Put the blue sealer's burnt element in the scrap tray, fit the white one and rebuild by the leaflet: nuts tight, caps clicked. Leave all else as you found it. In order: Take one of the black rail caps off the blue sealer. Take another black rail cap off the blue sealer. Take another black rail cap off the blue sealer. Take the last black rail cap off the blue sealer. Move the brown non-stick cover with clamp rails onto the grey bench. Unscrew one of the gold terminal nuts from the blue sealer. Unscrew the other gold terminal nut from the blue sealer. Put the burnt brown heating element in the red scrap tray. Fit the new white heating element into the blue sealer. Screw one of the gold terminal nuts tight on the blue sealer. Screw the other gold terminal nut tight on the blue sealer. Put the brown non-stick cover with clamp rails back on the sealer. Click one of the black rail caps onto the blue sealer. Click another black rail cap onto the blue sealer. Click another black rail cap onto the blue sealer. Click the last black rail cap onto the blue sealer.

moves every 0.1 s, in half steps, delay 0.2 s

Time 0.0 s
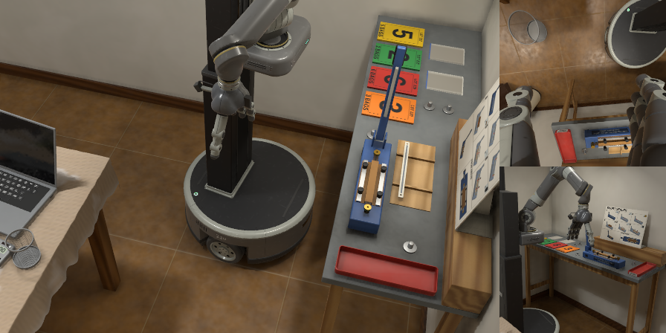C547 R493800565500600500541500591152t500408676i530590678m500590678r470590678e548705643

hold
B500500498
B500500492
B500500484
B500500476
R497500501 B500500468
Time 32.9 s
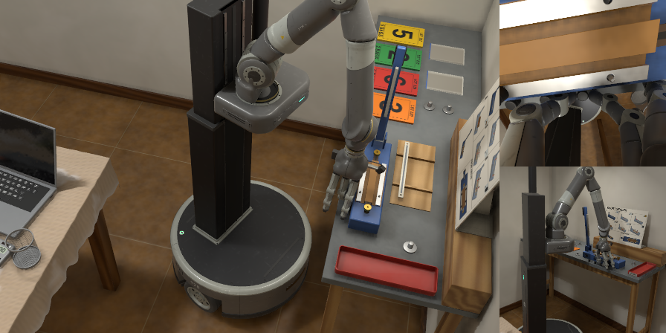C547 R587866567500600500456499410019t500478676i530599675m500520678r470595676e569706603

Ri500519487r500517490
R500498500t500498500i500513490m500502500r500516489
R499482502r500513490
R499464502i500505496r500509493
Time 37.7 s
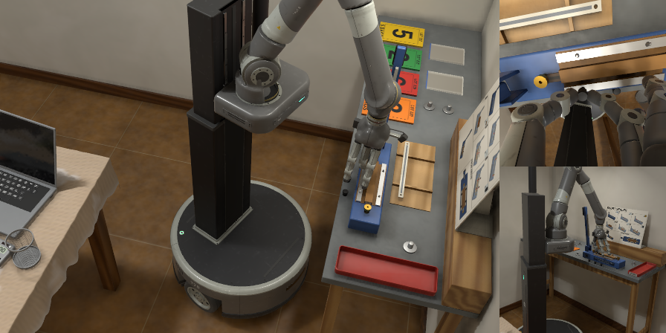C547 R602847583500600500455500411012t500481675i530599675m500516678r470599675e560698622

hold
R498498499t500519492i500499500m500469484r500499500
R490486486t500516493m500472487
R479476470t500515494i500498500m500475489r500498500
R463478443t500513495i500497501m500477490r500497501e478492483
R448490418t500512495m500478490e488498471
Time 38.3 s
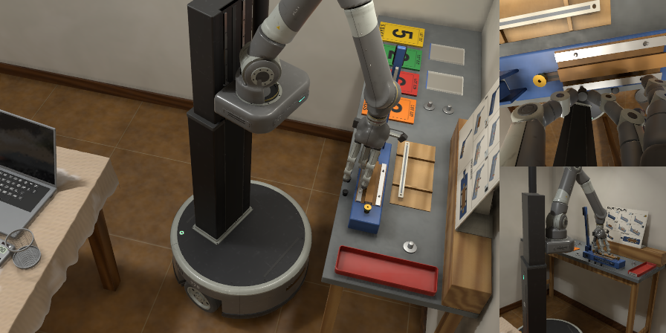C547 R602846582500600500455500411012t500481675i530597675m500516678r470597675e558697622

R440506406m500479491e502504456
R440524406t500511496m500480492
R451554425
R467580448m500481492
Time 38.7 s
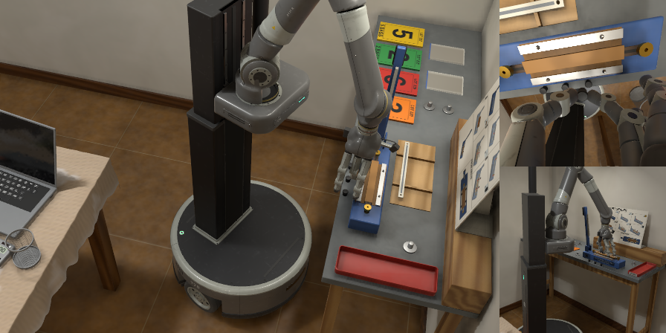C547 R591844566500600500455500411012t500481675i530595676m500516678r470595676e555697615

R484580470
R493566488t500511496
R497546501
R501530503t500508497m500486495
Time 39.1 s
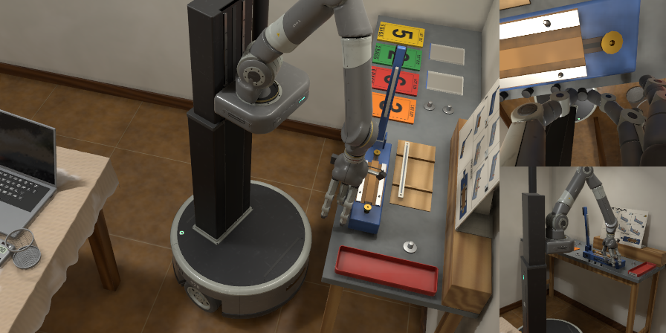C547 R583858553499600501455501411012t500480675i530595676m500516678r470595676e565705601

R500516500498498499500t500503499m500495498
R500504500t500499500m500501500
Rt500498500m500502500
Rt500497500m500503500
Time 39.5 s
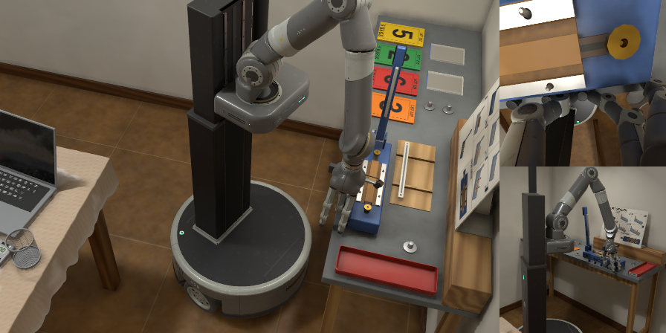C547 R583866553500600500456500410013t500480675i530595676m500517678r470595676e569709595

R500500500500502500500t500496500m500503500
Rt500495500i500514492m500505500r500514492
Rt500497500i500520489r500517491
Ri500520488r500517490
